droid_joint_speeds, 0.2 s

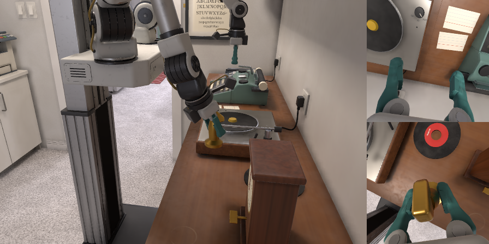R joints 55 34 15 130 62 24 41, 372 -315 195, 40 30 -87, 61 -79 0, 28. L joints 2 20 -5 120 3 40 -9, 412 221 271, 0 0 -100, 0 100 0, 72. Torso joints 772. Camera 404 -990 502, -16 90 -40, 99 17 0

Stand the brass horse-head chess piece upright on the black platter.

[0.09, -0.03, 0.75, 0.46, 1.00, -0.63, -0.60, 0.99, 0.00, 0.00, 0.00, 0.00, 0.00, 0.00, 0.00, 0.00, 0.000]
